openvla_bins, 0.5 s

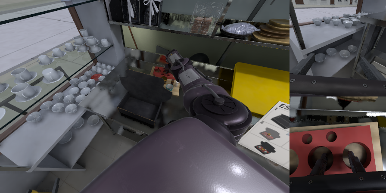R 247 -234 960, 10 24 97, 97 19 -15, 50. L -514 459 489, -36 -52 77, 93 -26 26, 110. Base. Head -42 52. Camera 1490, 0 -61 -79

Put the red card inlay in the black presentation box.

128 128 128 128 128 128 37 128 128 128 128 128 128 255 128 128 128 128 128
